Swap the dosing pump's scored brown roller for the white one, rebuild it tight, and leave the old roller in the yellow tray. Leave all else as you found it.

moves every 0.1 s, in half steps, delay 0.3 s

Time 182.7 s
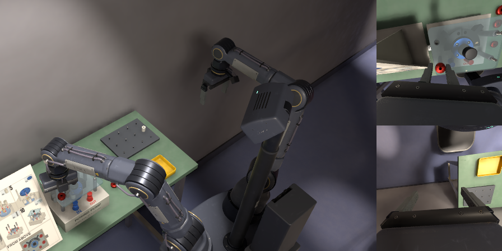C545 R563810602500600500427500432110e626757556 L436838488500600500591500540032e505761455

L502498499500616500500
L502498499500614500500
L502498499500614500500
L502498499500618500500
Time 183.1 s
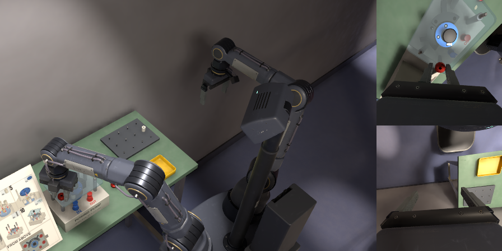C545 R563810602500600500427500432110e626757556 L435838488500600500590500457032e504762454

L502498499500618500500
L502498499500618500500
L501498497500616500500
L502498499500616500500
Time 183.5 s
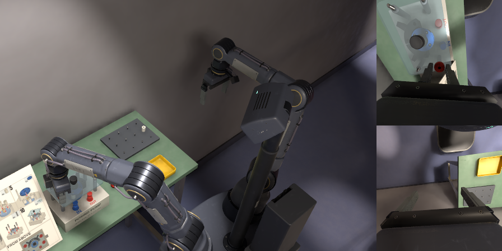C545 R563810602500600500427500432110e627757556 L435838488500600500525499403032e504762454

L502498499502614499500
L502500499502614499500
L502500499501616502500
L502498499501616502500
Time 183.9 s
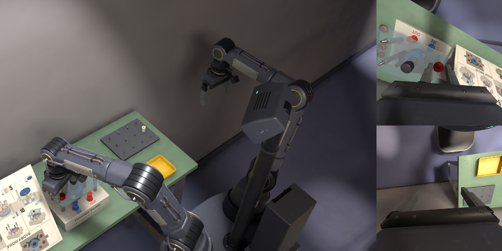C545 R563810602500600500427500432110e627757556 L435838488501600500441500419032e503762452

L502498499500614500500
L502498499500616500500
L502498499500616500500e496504489
L502498499501616502500
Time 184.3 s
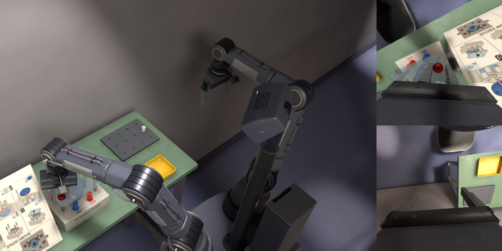C545 R563810602500600500427500432110e627757556 L435838488500600500400500494032e503763452

L501500497501618502500
L502498499500614500500
L502498499500616500500
L502498499500608500468
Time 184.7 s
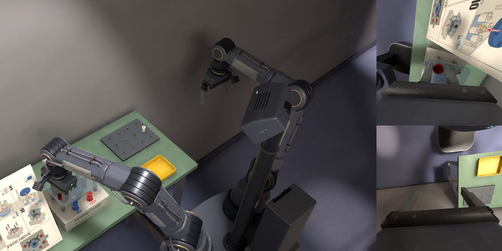C545 R563810602500600500427500432110e627757556 L435838488500600500431500573032e502763450

L503498497500566500500
hold
L503498497500504500500
L503498497500492500500
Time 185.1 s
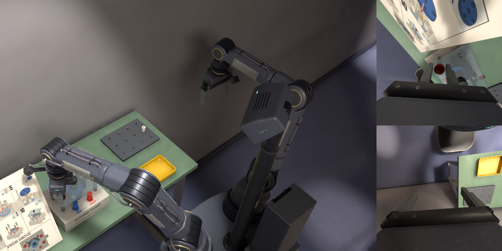C545 R563810602500600500427500432110e627757556 L435838488500600500497500600026e501764449

L503498497500450500500
L503498497500406500500
L504498499500388500500
L502498499500382500500
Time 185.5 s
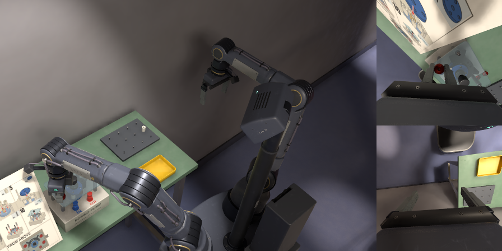C545 R563810602500600500427500432110e627757556 L435838488500600500483500599025e502764449

L502498499500382500500
L501498502500384500500
L501498502500384500500
L499498503500386500500
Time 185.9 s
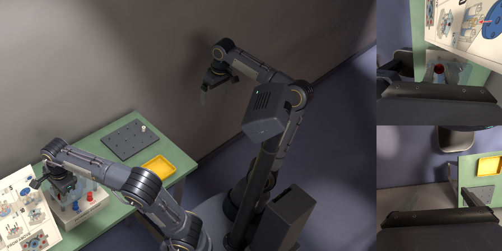C545 R563810602500600500427500432110e627757556 L436838488500600500414500552025e503763450

L499498503500386500500
L496498501500382500500
L496498501500384500500
L494498502501382502500
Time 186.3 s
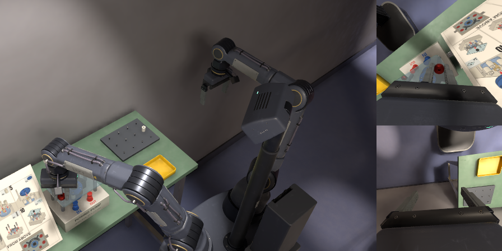C545 R563810602500600500427500432110e626757556 L436838488500600500406500467025e503762451

L494498500501382502500
L492498501501384502500
L491498499499384503500
L491498499499382503500
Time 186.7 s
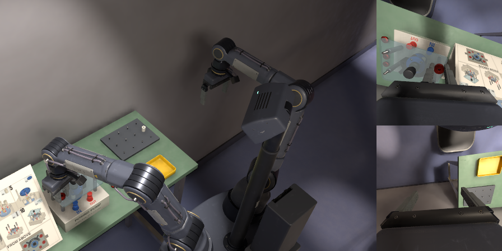C545 R563810602500600500427500432110e626757556 L437838488501600500465500406025e504762453

L490498497499382503500
L492498496499382503500
L492498494497382503500
L494498494496382501500e498502501
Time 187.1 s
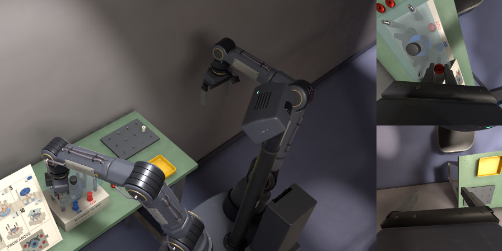C545 R563810602500600500427500432110e626757556 L437838489502600500549500413025e504762454

L494498494498384501500
L496498493498384501500
L496498493498382501500
L497498492498390501500
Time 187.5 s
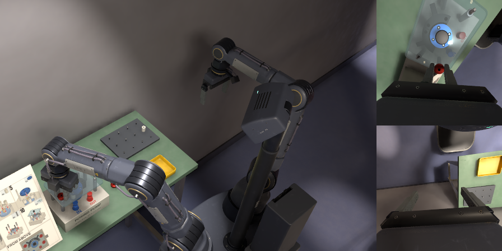C545 R563810602500600500427500432110e626757556 L436838489501600501598499482025e504762454

L497498492498434501500
L499498492498476501500
hold
hold
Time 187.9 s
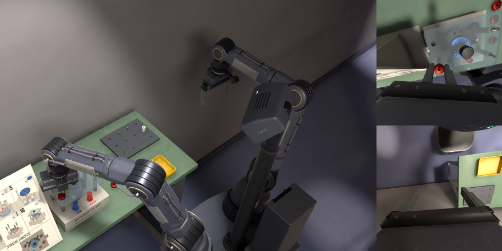C545 R563810602500600500427500432110e626757556 L436838489500600501585500553025e505761455

L499498492498500501510
L499498492498500501508
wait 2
L501500497500510500500
L502500499500550500500
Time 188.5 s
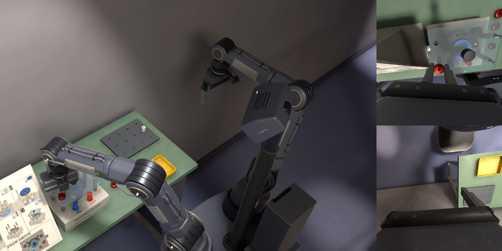C545 R563810602500600500427500432110e627757556 L436838489500600500584500555030e505761455

L502500499500592500500
L503498501500612500500
L502498499500618500500
L502498499500618500500
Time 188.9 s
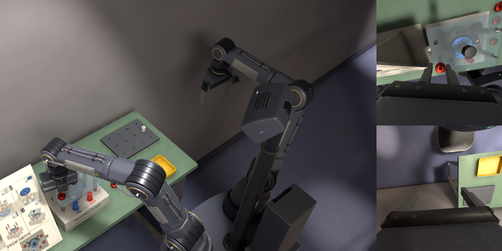C545 R563810602500600500427500432110e626757556 L435838488500600500595500532033e505761455

L502498499500616500500
L502498499501614502500
L502498499501616502500
L502498499500616500500
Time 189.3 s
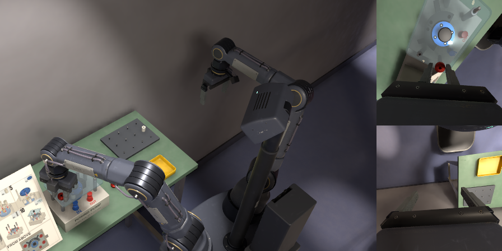C545 R563810602500600500427500432110e626757556 L436838488501600500585499447033e504762454

L502498499500614500500
L502500499500614500500
L501500497500618500500
L502498499500618500500
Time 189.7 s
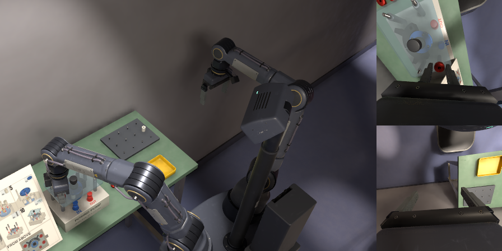C545 R563810602500600500427500432110e627757556 L435837488500600500514500401033e504762453

L502498499500614500500
L502498499501616502500
L502498499501616502500
L502498499500616500500
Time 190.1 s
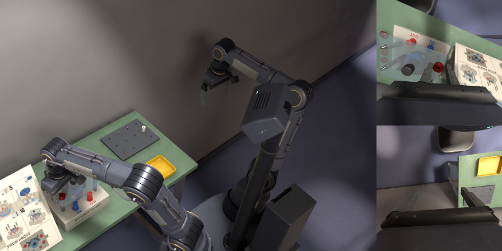C545 R563810602500600500427500432110e626757556 L435838488500600500432500426033e503762452

L502500499500614500500
L502500499500614500500
L503498497500616500500
L502498499501618502500e496504489
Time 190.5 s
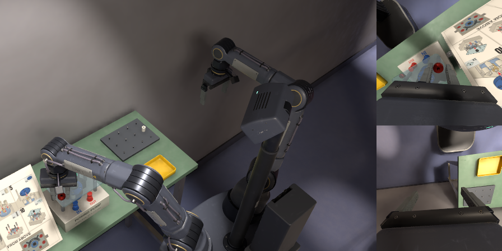C545 R563810602500600500427500432110e626757556 L435838488500600500400500505033e503763451

L502498499501616502500
L502498499500614500500
L502498499500610500468
L501498497500570500500
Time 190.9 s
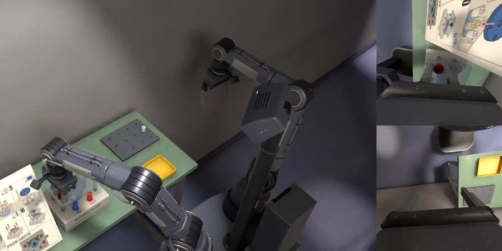C545 R563810602500600500427500432110e626757556 L435838488500600500440500580033e502763449

hold
hold
L502498499500500500500
hold
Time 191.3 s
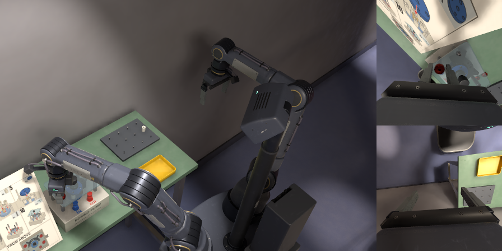C545 R563810602500600500427500432110e626757556 L435838488500600500497500600033e502764449

L503498497500492500500
L503498497500450500500
L503498497500406500500
L502498499500388500500
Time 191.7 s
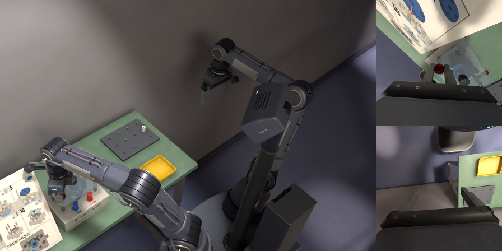C545 R563810602500600500427500432110e627757556 L435838488500600500498500600025e502764449

L502498499500386500500
L502498499500384500500
L500496500500384500500
L501496502500384500500
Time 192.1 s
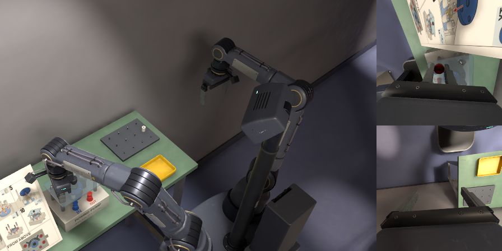C545 R563810602500600500427500432110e627757556 L436838488500600500435500576025e503763450

L499496503500384500500
L499496503500386500500
L496496501500382500500
L496496501500384500500
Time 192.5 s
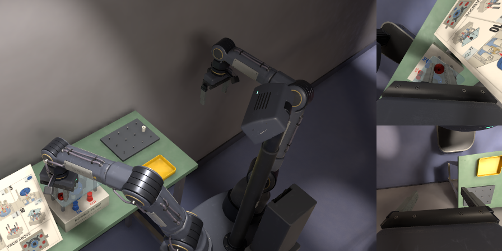C545 R563810602500600500427500432110e626757556 L436837488500600500400500500025e503763451

L494496502501382502500
L494496500501384502500
L494494500501384502500
L491494499499384503500
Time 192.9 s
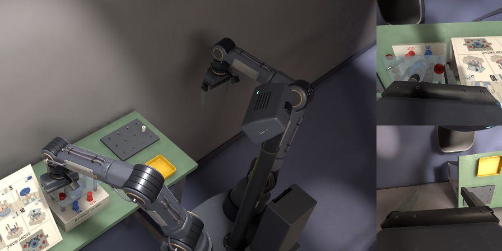C545 R563810602500600500427500432110e626757556 L437837488501600499437500423025e504762452

L491494499499384503500
L492494496499384504500
L492494496499384504500
L492494494497384503500
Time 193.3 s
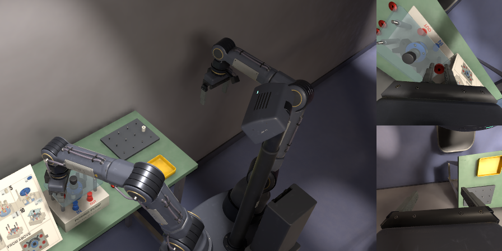C545 R563810602500600500427500432110e626757556 L437837489502600500519500402025e504762454

L494494494497382503500
L494492494499384503500
L496494493498384501500
L497496492498384501500e497500499
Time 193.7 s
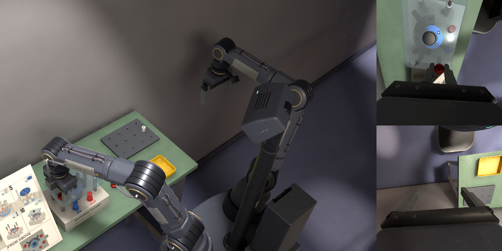C545 R563810602500600500427500432110e626757556 L436837489501600500588499452025e505761455

L498498494498390501500
L498498494498432501500
L500498494498476501500
hold
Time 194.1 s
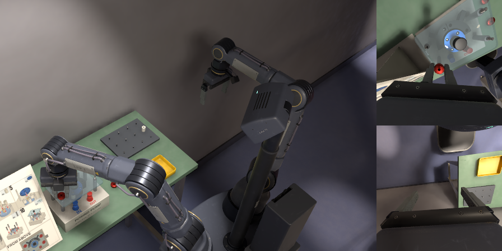C545 R563810602500600500427500432110e627757556 L436837489501600500593499536025e505761455

hold
L500486494
L501474497498506501500
L513462514499530503500
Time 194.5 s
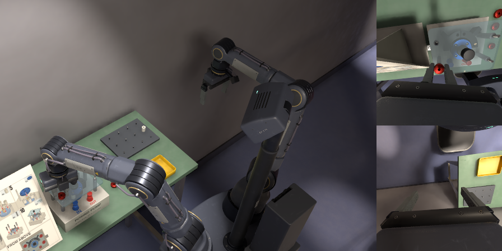C545 R563810602500600500427500432110e627757556 L436837489501600501584499555025e505761455

L531460540500560500500
L548472566500584500500
L562486589500600500500
L570494599500608500500
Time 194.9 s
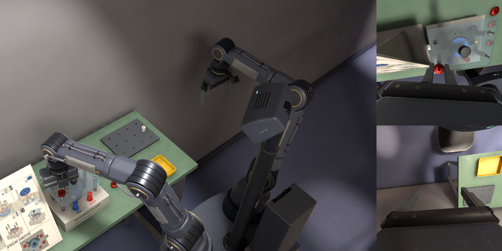C545 R563810602500600500427500432110e627757556 L438831491500600500591500541025e506760454

L570496599500608500500
L568500595502604499500
L567504596502606499500
L562524589500604500500
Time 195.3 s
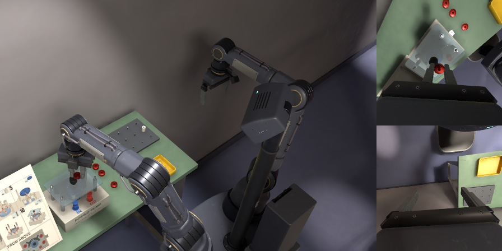C545 R563810602500600500427500432110e626757556 L451828510500600499594500467025e507760457

L558548582500608500500
L539580552499608498500
L518602521502604499500
L506614506502604499500
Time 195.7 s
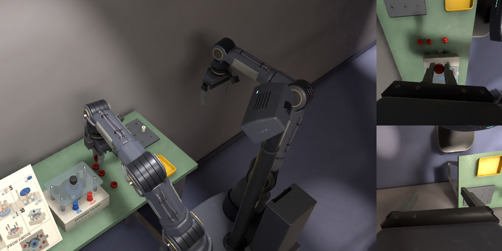C545 R563810602500600500427500432110e627757556 L465832531500600499541500409025e503761465

L502612499502602499500e453530518
L499594498502588499500
L499570496501564502500
L501550497501536502500
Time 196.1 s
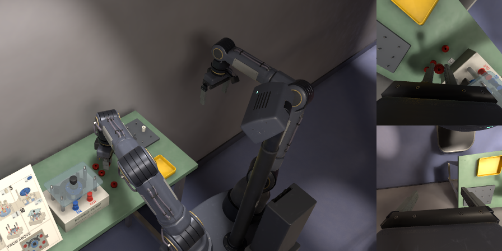C545 R563810602500600500427500432110e627757556 L468855536500600499463499407025e494766470

L501530497500512500500
L501514497
hold
hold
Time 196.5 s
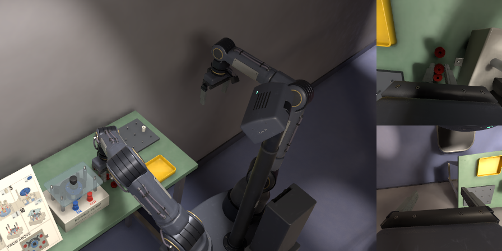C545 R563810602500600500427500432110e627757556 L468869536500600500429500429025e489770473

L502500499500500500514
hold
hold
hold
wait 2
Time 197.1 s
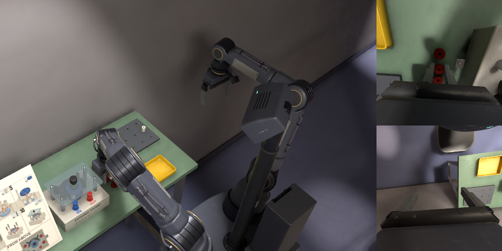C545 R563810602500600500427500432110e627757556 L468870536500600500429500430025e489770473

L499490498
L499476498
L502454499500500500504
L502430499
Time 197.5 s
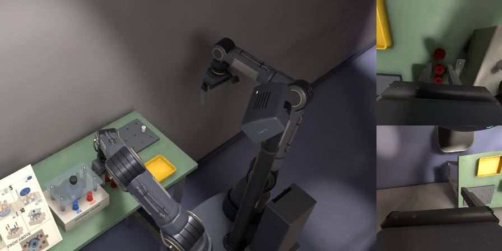C545 R563810602500600500427500432110e627757556 L468871536500600500429500430039e489770473

L502408499
L502388499
L495378491
L481380477
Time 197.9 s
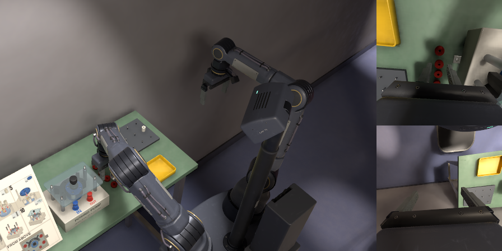C545 R563810602500600500427500432110e627757556 L468858536500600500429500429039e494766469

L462408452500500500500
L439444426
L425476410
L420494403
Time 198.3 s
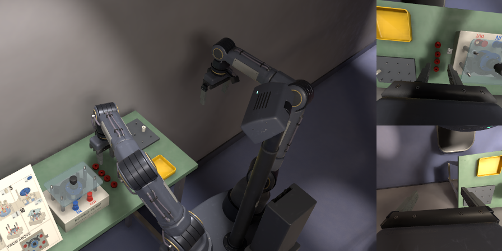C545 R563810602500600500427500432110e627757556 L465833533500600500429500430043e500763462

L427506409
L444516430
L465524455
L485528480
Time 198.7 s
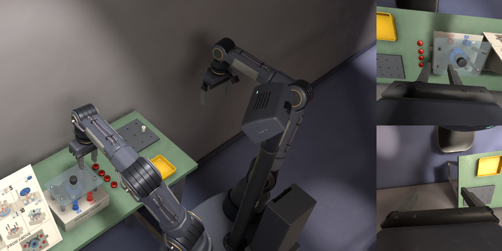C545 R563810602500600500427500432110e627757556 L449828513500600500429500429043e502762456

L498530494
L502528499
L502520499500500500460
L502510499500500500460
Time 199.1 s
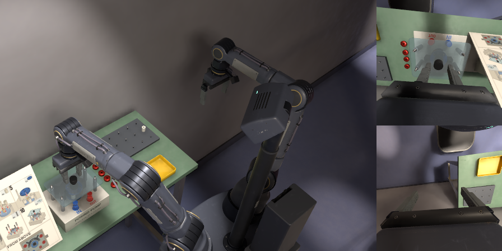C545 R563810602500600500427500432110e627757556 L442834505501600500429500429043e501763455

L502500499501500502460
hold
L502498499500500500460
hold
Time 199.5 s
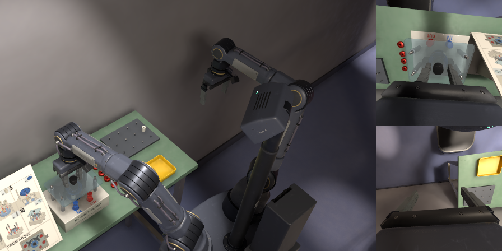C545 R563810602500600500427500432110e627757556 L442838505500600500429500429043e500763455

hold
hold
hold
hold
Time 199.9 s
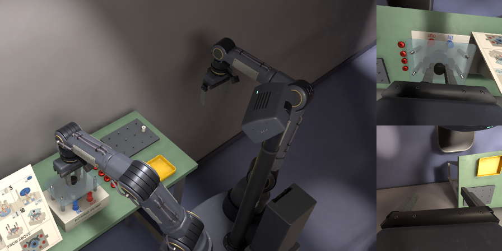C545 R563810602500600500427500432110e627757556 L442838506500600500429500430025e500763455

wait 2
L499486496
L501476496
L501468496
L496468501
L480466522
L462470549e450524534
L441480575
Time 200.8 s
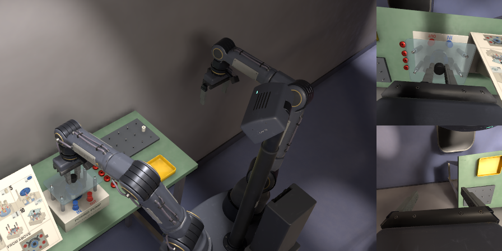C545 R563810602500600500427500432110e627757556 L442833506500600500429500430025e501763455

L425492589
L425504591
L430514585
L446548565
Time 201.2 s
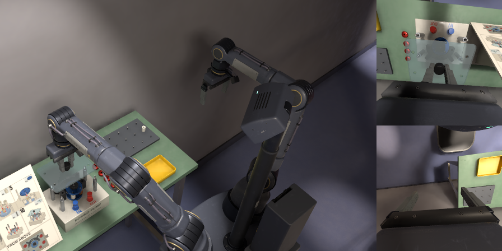C545 R563810602500600500427500432110e626757556 L434828515501600499429500429025e491768463

L467592541
L485616518
L497618503
L501606497
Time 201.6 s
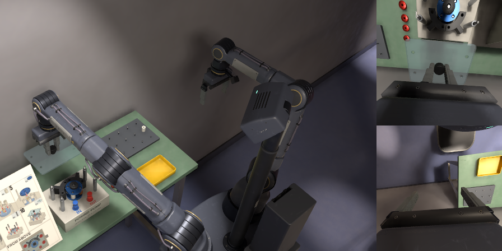C545 R563810602500600500427500432110e627757556 L418836535501600499429500429025e476785484

L503584497
L503560497
L502536499
L502516499
